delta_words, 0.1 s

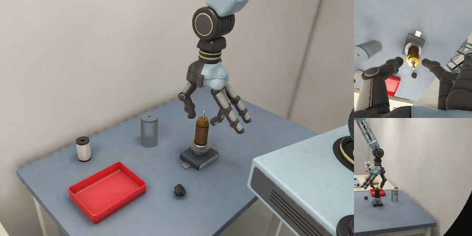R 104 491 803, 0 100 0, 90 0 -44, 48, tips 0 -37 175, 30 123 158, 0 33 177, -30 120 161. Camera 1453, 3 53 85, 100 -5 0

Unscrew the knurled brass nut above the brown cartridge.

R down 1 tipaway 0 close 5t500503500i500501498m500499501r500504496
